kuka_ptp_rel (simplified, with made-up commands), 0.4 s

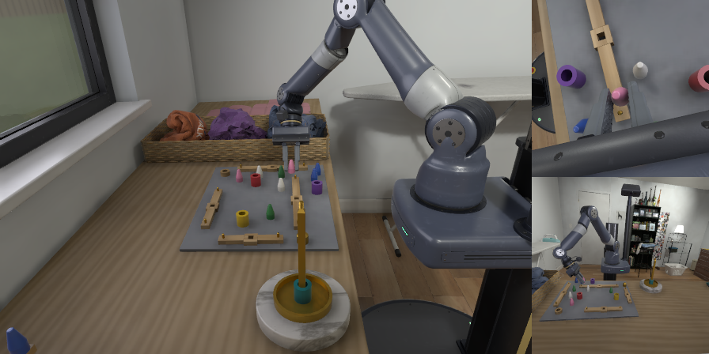R joints 43 53 79 26 75 34, 428 -215 68, 1 57 -82, 100 0 1, 21. Torso joints 479. Camera 422 775 524, 8 -89 -44, -100 -6 -5

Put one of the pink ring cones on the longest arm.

PTP_REL {A1 -0.03, A2 0.19, A3 0.02, A4 -0.14, A5 -0.25, A6 -0.18}
GRIP(9.9)
